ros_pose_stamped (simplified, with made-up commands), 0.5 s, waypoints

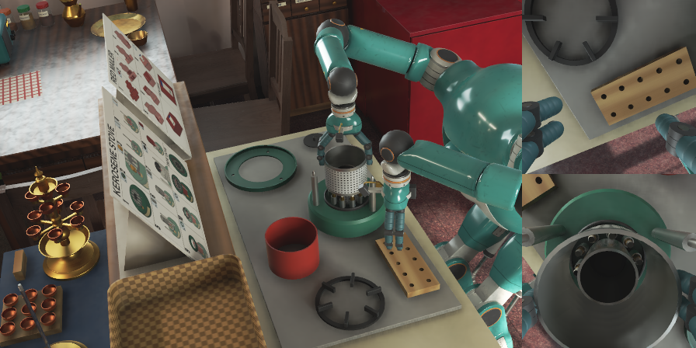R 447 -69 203, 0 0 -100, 90 -45 0, 107, tips 0 -64 146, 12 60 147, -12 60 147. L 437 236 200, -2 0 -100, -50 -87 1, 80, tips 0 49 145, 12 -47 147, -12 -47 147. Base. Camera 929 1283 1245, -15 -79 -60, -96 26 -11
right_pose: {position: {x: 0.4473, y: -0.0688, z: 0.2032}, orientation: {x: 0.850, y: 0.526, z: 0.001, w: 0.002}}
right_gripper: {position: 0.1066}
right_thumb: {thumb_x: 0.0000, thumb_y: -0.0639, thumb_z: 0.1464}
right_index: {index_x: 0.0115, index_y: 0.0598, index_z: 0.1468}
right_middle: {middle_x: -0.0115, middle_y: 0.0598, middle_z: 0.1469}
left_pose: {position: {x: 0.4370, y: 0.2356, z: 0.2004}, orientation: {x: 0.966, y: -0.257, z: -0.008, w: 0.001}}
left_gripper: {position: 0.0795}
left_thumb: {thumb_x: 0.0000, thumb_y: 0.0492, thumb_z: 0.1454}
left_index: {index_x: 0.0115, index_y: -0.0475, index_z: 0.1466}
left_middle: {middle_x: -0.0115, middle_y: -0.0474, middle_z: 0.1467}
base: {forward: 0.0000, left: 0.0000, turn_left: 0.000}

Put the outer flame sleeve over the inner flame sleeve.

right_pose: {position: {x: 0.4467, y: -0.0694, z: 0.1901}, orientation: {x: 0.850, y: 0.526, z: 0.001, w: 0.002}}
right_gripper: {position: 0.0922}
right_thumb: {thumb_x: 0.0000, thumb_y: -0.0446, thumb_z: 0.1486}
right_index: {index_x: 0.0115, index_y: 0.0436, index_z: 0.1479}
right_middle: {middle_x: -0.0115, middle_y: 0.0441, middle_z: 0.1480}
left_pose: {position: {x: 0.4370, y: 0.2356, z: 0.2004}, orientation: {x: 0.968, y: -0.252, z: -0.004, w: 0.002}}
left_gripper: {position: 0.0802}
left_index: {index_x: 0.0115, index_y: -0.0483, index_z: 0.1466}
left_middle: {middle_x: -0.0115, middle_y: -0.0477, middle_z: 0.1467}
base: {forward: 0.0001, left: -0.0006, turn_left: 0.000}
